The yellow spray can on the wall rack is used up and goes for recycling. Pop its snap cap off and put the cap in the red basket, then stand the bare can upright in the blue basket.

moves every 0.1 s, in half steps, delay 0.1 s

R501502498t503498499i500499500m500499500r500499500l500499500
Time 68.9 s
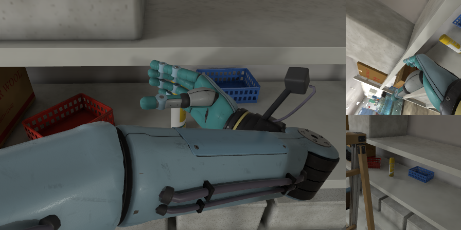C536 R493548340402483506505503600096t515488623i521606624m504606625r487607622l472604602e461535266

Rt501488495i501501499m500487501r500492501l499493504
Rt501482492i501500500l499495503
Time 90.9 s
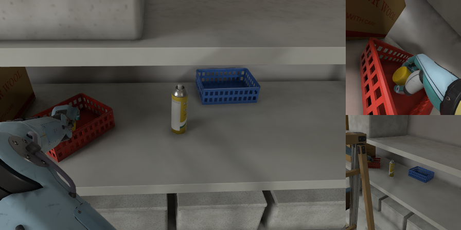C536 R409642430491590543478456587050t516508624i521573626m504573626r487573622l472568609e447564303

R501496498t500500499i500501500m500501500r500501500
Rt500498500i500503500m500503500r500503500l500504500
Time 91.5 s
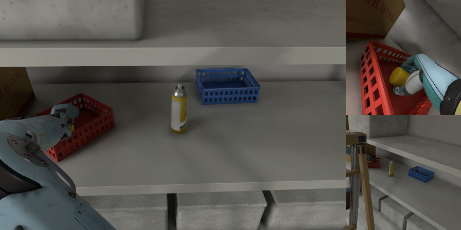C536 R409640430491590543478456587064t516503624i521582626m504582626r487583622l472578610e447563303

R515374501505510512500t499491500i500511500m500511500r500511500l501512496
R527406500510518521500t500491499i500511500m500511500r500510500l500512495
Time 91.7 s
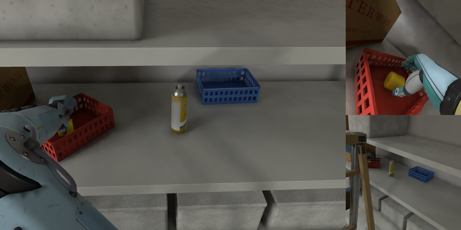C536 R409630430491590543479456587078t516498624i521591626m504591626r487592622l473589609e449559300

R535442502513524529500t500494499i500505500m500508499r500508500l500507497
R541470503515528532500t500498499i500503499l499507497
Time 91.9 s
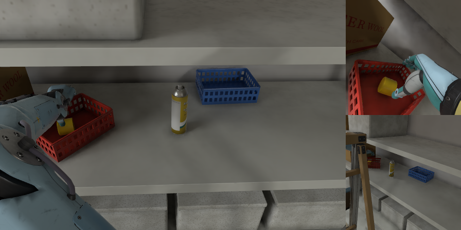C536 R411621430489588546484453587092t515491624i521599626m504598626r487599622l473595607e449556297

R546482503516532535500t500501501i500501500
R546488503518532536500
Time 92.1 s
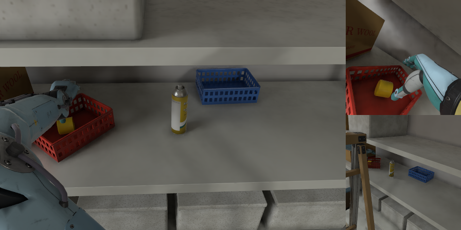C536 R414618431484585550495449586096t515489623i521600626m504602625r487603622l473600605e448556294

R546490503517532538500t500502501
R546490503517532538500
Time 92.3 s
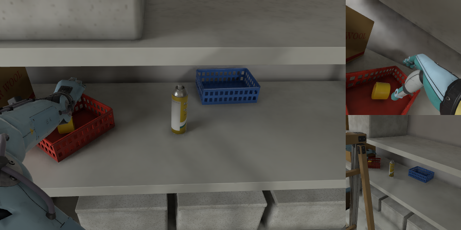C536 R417616431481581555508445583096t515490624i521602625m504602625r487603622l472601604e445559291

R545492504517532538500
R546492503518532536500e439586465
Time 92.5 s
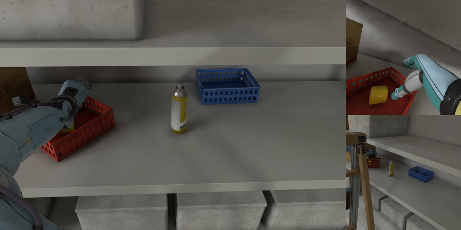C536 R421615432477576561521443579096t515491624i521602626m504602625r487603622l472601604e442562289

R545492504518532536500e435606465
R546492503518532536500e429634467
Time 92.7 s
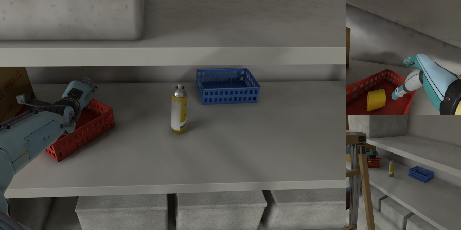C536 R424614432475571566534442574095t515492624i521602626m504602625r487603622l472601604e437568287

R547492501517532538500e428660469
R558492495517532538500e438672476
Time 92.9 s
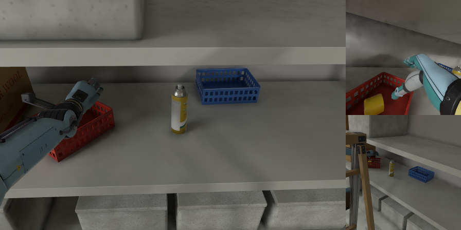C536 R428614433475565571546443568095t515492624i521602626m504602625r487603622l472601604e432577284

R572496489517532538500e453662479
R595500480520532537500e469626482
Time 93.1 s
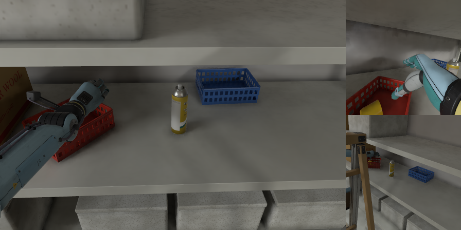C536 R432613433475560576558446561095t515492624i521602626m504602625r487603622l472601604e427589282

R617504471520532537500e482584487
R635506467518532536500e490556493
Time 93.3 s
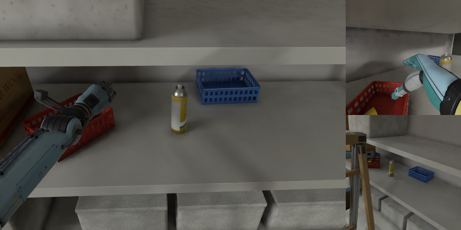C536 R438612432476553581568450553095t515492624i521602626m504602625r487603622l472601604e424600280

R640508465517532538500e494540495
R643510464517532538500e496538500
